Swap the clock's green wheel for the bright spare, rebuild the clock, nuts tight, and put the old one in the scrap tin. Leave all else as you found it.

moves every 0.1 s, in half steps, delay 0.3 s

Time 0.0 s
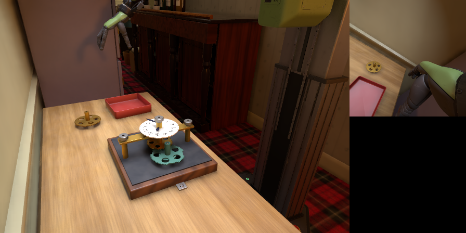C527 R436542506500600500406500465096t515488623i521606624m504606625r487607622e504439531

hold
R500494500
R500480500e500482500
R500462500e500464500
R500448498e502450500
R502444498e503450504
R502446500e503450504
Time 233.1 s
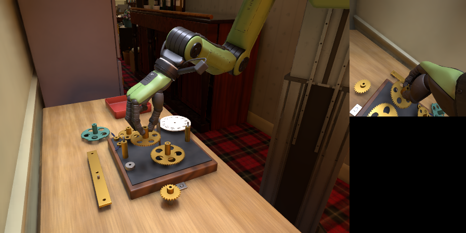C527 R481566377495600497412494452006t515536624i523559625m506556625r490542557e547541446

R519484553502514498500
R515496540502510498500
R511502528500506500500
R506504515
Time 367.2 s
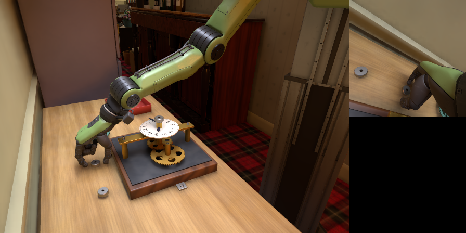C527 R442601384500600500403500475025t515519624i515574625m507544574r490540566e523527430

Rt500503500i500496500
Rt500503500i500496500
Rt500503500i500496500
Rt500503500i500496500
Rt500503500i500496500
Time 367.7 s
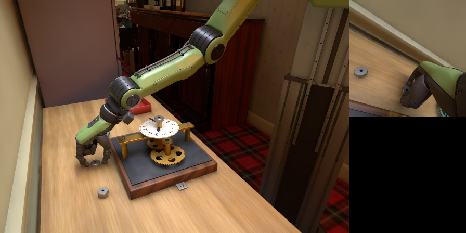C527 R442601384500600500403500475019t515523624i515570625m507544574r490540566e523527430

Rt500503500i500496500
Rt500503500i500496500
Rt500504500i500495500
Rt500502500i500497499
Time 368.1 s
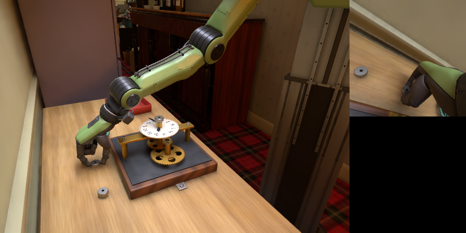C527 R442601384500600500403500475014t515526624i515566625m507544574r490540566e523527430

Rt500507498i501492497m500500498r500500498
Rt501512497i502487496m500500497r500500497
Rt501514496i502487496
Rt501514496i502487496m500500497r500500497
R500496500t501515496m500500497r500500497
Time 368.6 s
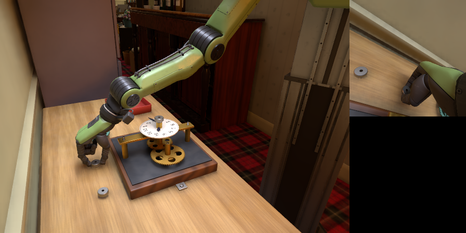C527 R442600384500600500403500475011t515527624i515563625m507544574r490540566e523527430

R500488500m500500497
R500478500500502500500i502487496m500500497r500500497
R500464498500504500500
R500456498500506500500t502514496m500500497r500501497
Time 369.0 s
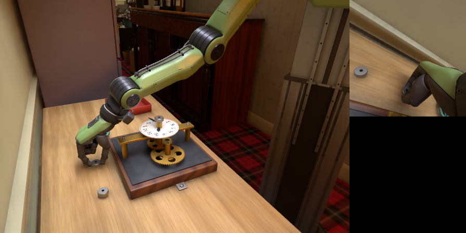C527 R442600384500600500403500475010t515528624i515562625m507544570r490541562e523527430

R500450500500506500500
R500450500500506500500m500500497r500501498
R500448500500506500500
R504448501500506500500
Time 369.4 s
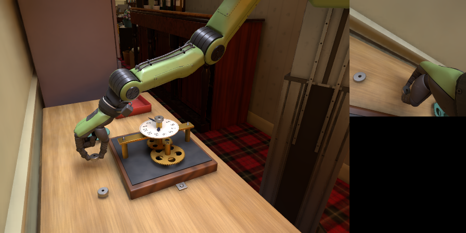C527 R442594384500600500403500478010t515529624i515562625m507544567r490541558e524528433

R514448500500504500500m499501499r500501499
R529450498
R553456495500498498500
R575466495500494498500
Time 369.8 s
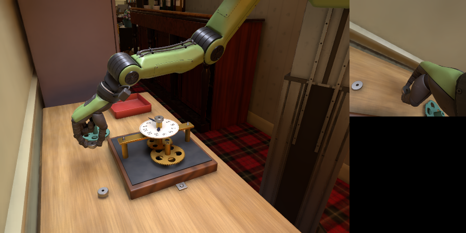C527 R442583384500600500402500482010t515529624i515562625m507544564r490542557e524529436

R579480496500490500500
R571492495500488500500
R555504495500488500500
R537508495500492498500
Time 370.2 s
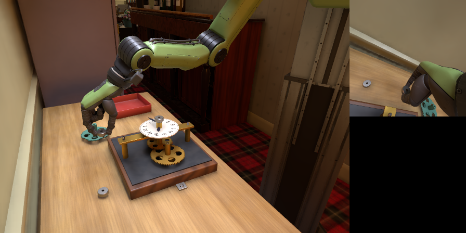C527 R452574384500600500402500481010t515529624i515562625m506545563r490543556e529532442

R519508496500496498500
hold
hold
hold
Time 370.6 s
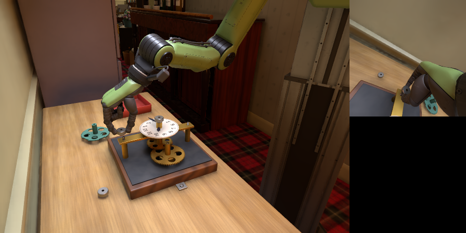C527 R464574384500600499404500474010t515529624i515562625m506545563r490543556e536536446

R500502500
R498506500
R498508500
R498508500
R500508500
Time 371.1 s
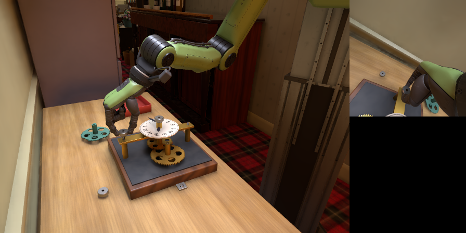C527 R464574383500600500404500473010t515529624i515562625m506545563r490543556e536536446

R500508500
hold
hold
hold
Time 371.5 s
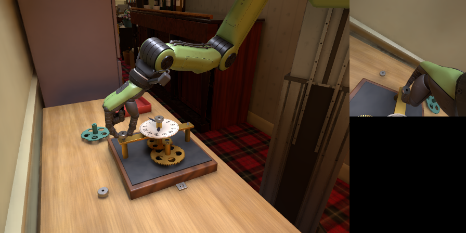C527 R464576383501600499404500473010t515529624i515562625m506545563r490543556e536536446

R502502500t501507498i501493498
Rt500501500i500499500
R502500500t500498500i500502500
Rt500497500i500503500
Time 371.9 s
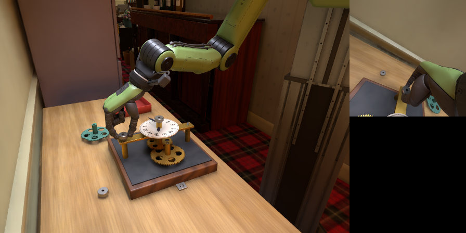C527 R464577383501600499404501473010t515529624i515562625m506545563r490543556e537536446

Rt500496500i500503500
R500500500500498502500t500492500i500509500m500500502r500499502
R496500498t500485500i500516500m500500504r500499505
R494500497t500485500i500518500m500500506r500498508
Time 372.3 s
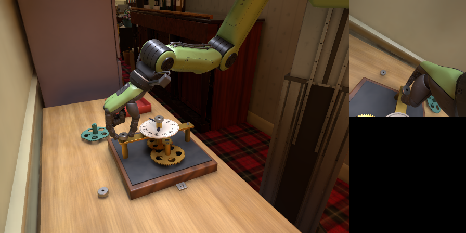C527 R464577383501600499404501473014t515526624i515566625m506545563r490543556e537537446

R492500497t500489500i500512500m500500506r500498506
R494500497m500500506r500499505
R494500497502500500500m500499505
R494500499r500500502
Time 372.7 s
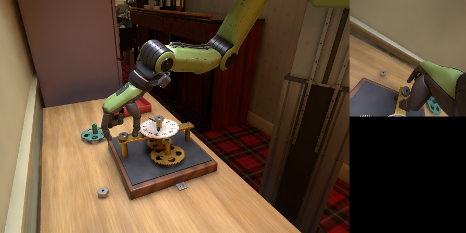C527 R464577383500600499404500472037t515512624i515582626m506545568r490541562e537536446

R494500499m500499502
R492498497500502500500
R492498497
R492500497
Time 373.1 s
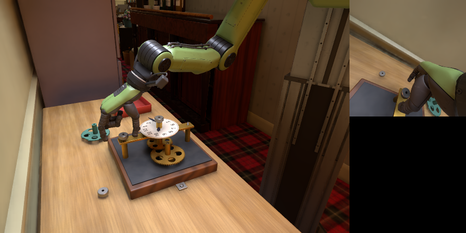C527 R462577383500600500404500472041t515508624i515585626m506544574r490540565e536536445

R484500496500502500500
R477500493
R482500486500498500500
R491498477500494500500
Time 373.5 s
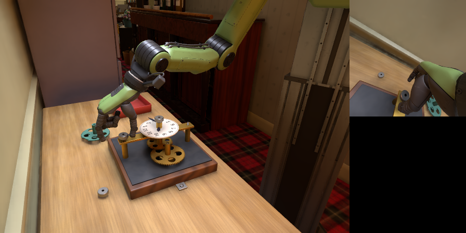C527 R461577382500600500404500473041t515508624i515585626m506543574r490540566e535536444

R491498475t502507501
R484498480500496502500t503509501
R481500490500500502500t502510501
R478500501t499511501
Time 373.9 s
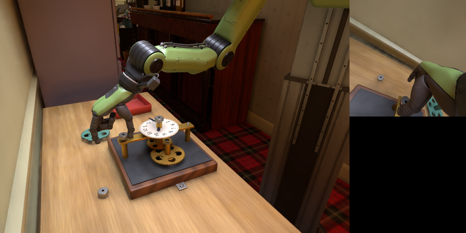C527 R458577379501600500404501471048t513502624i515585626m506543574r490540566e533534440

R478500513500506500500t497510500
R481500522500508500500t495508500
R488500529500510500500t493505499
R496502530500508500500t491500499
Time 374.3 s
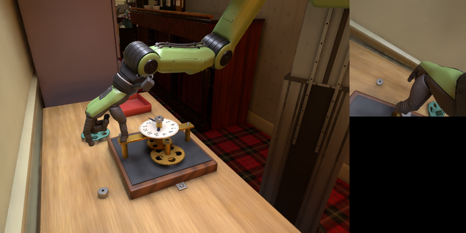C527 R455577377500600500404500472041t520508625i515585626m506543574r490540566e531533437

R505502527500506500500t491496499
R513504524t492493500
R518502514t495490500
R524502505502498500500t497489500
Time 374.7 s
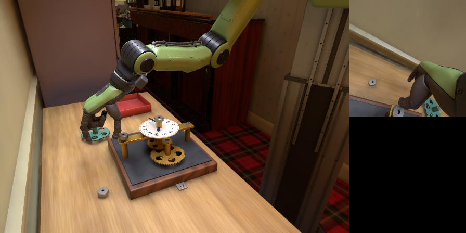C527 R452577382500600499402500478031t517518624i515585626m506543574r490540566e529532439

R523502493500494500500t501488500
R520502482500492500500t503489500
R515500474500490500500t506492501
R508498471500490500500t507497501
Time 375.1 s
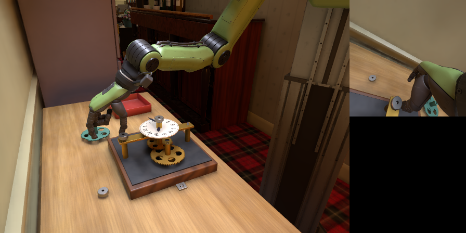C527 R455577385500600500402500478037t508512624i515585626m506543574r490540566e531534443

R500498472500492500500t508501501
R491498477t507505501
R483500488t504507501
R480500497500502500500t502508500
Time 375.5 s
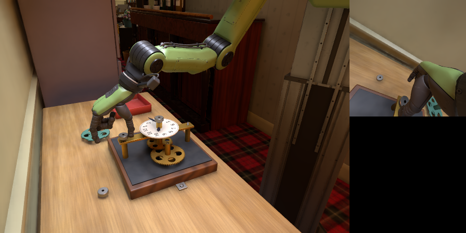C527 R458577380500600500404500472049t512500624i515585626m506543574r490540566e533535441

R481500508500504500500t500508500
R482500516500506500500t497508500
R485500524500508500500t495507500
R490502529500510500500t492506500
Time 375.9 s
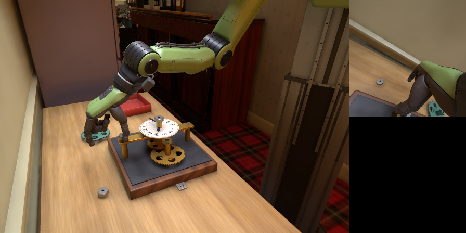C527 R455577377500600500404500471046t520503624i515585626m506543574r490540566e531533437

R498502532502508500500t489504500
R508504531502504500500t487498500
R517504522t488494499
R523504509t490491499
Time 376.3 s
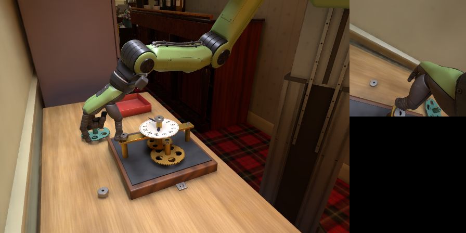C527 R452577381500600499402500478034t524515624i515585626m506543574r490540566e529532439

R525502495500496500500t494490499
R522500485500492500500t501493501
R517500478500490500500t505496501
R509500473500490500500t508498502
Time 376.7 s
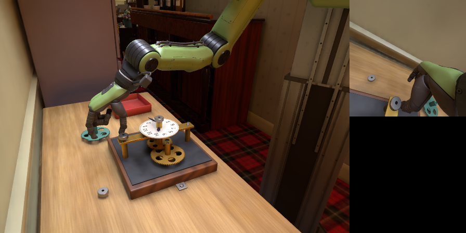C527 R455577385500600500402500479038t509512623i515585626m506543574r490540566e531533443

R502500472500492500500t509501501
R495498473500494500500t510504501
R486498480t509508501
R479498489t506509501
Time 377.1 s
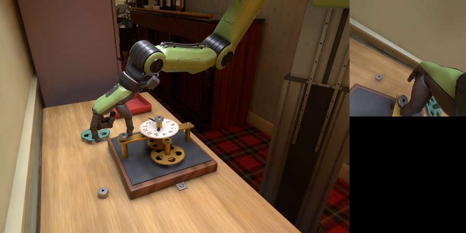C527 R458577381500600500404500472047t508502624i515585626m506543574r490540566e533535442

R478500501500504500500t502509500
R478500511500508500500t499507500
R483500520500508500500t496505500
R489500525500508500500
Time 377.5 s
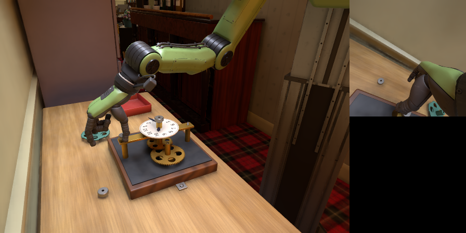C527 R456577377500600500405500470043t521506625i515585626m506543574r490540566e531534438

R496502530500508500500t493499500
R504502529500508500500t491496500
R513504524t490493499
R520504517t490489499
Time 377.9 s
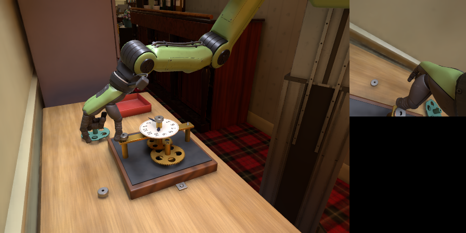C527 R452577380500600500403500476034t523515625i515585626m506543574r490540566e529532438

R526502505502496500500t492486499
R527502497500494500500t497485500
R524502499t501488500
R520500505t503493500
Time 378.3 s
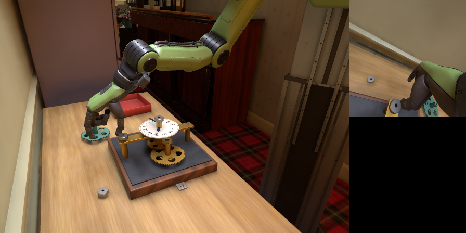C527 R454577385500600500402500479034t511516623i515585626m506543574r490540566e530533442

R518500498500496500500t504502501
R516500484500492500500t504505501
R512500483t503506501
hold
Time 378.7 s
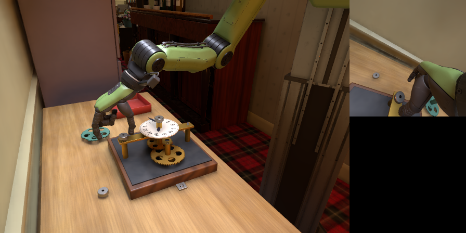C527 R458577385500600499403499477047t511502623i515585626m506543574r490540566e533535445

R502500496
hold
R498500500
R490500497
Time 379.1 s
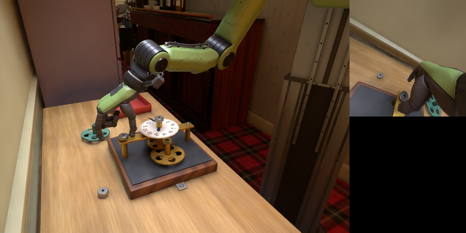C527 R460577382500600499404500473042t514508624i515585626m506543574r490540566e534535444

R483500494
R486500484500498500500
R491500477500494500500
R489500474500494500500t502507500
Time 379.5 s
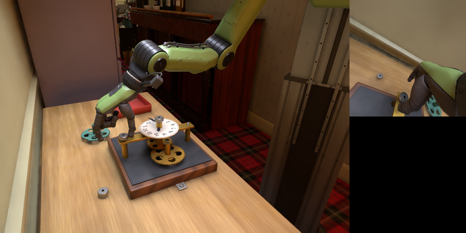C527 R459577382500600500404500473043t514506624i515585626m506543574r490540566e534535443

R484498480t503509500
R479498491t502511500
R475500503500504500500t500511500
R476500515500508500500t498510500
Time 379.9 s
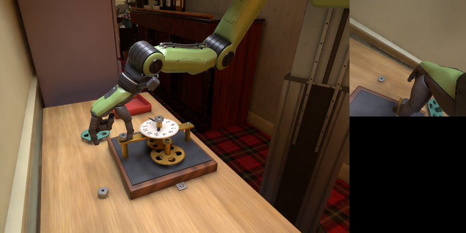C527 R458577378500600500404500471048t515501624i515585626m506543574r490540566e532534439

R481500524500508500500t496507500
R490500531500508500500t494504500
R500502532500508500500t492499500
R509502527t491495500
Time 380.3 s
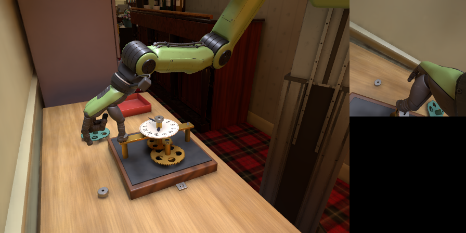C527 R453577378501600499403500474037t522512624i515585626m506543574r490540566e530533437

R516502520502502500500t491492500
R521502509502498500500t493488501
R524502499500496500500t497487500
R524502487500492500500t501488500
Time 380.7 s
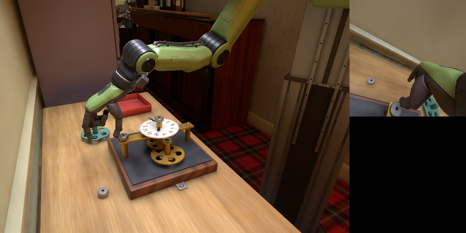C527 R453577384500600499402500479030t515519624i515585626m506543574r490540566e530533441

R519500478500490500500t503490500
R510498471500490500500t506493500
R502498470500492500500t508497501
R493498475t507502501
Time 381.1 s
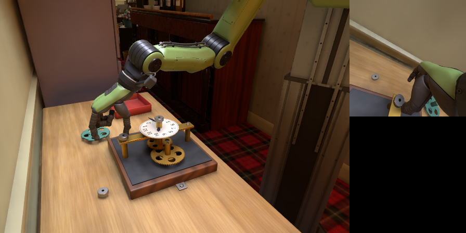C527 R457577383500600500403500475042t507507624i515585626m506543574r490540566e532534443

R486498482t507505501
R481500494t504508501
R479502503500504500500t501509500
R480500516500508500500t499511500
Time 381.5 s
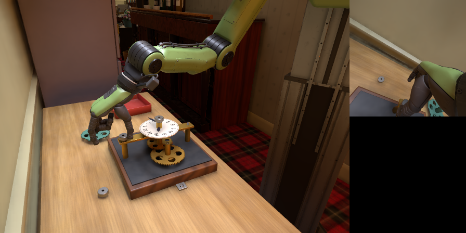C527 R457577378500600500404500471050t515499624i515585626m506543574r490540566e532534439

R483500524500510500500t496511500
R488500529500508500500t494509500
R496502534502508500500t488507500
R506502533502504500500t485503500
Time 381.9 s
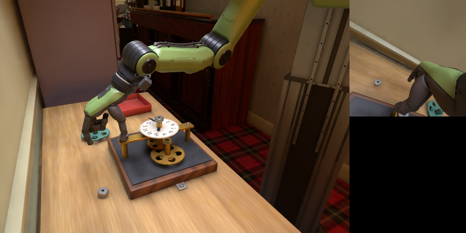C527 R454577378501600500403500474044t524505624i515585626m506543574r490540566e530533437

R517504524t483496500
R525502507t489492500
R527502495500496500500t496492500
R522500499t500493500
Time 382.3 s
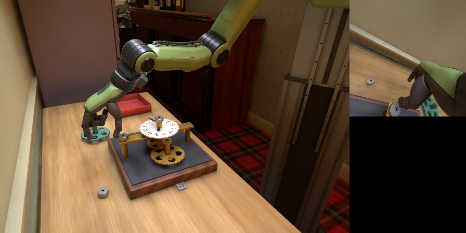C527 R452577384500600500402500480030t517519624i515585626m506543574r490540566e529533441

R519502506t503494500
R519500496500496500500t504495501
R519500480500490500500t504499501
R515500480
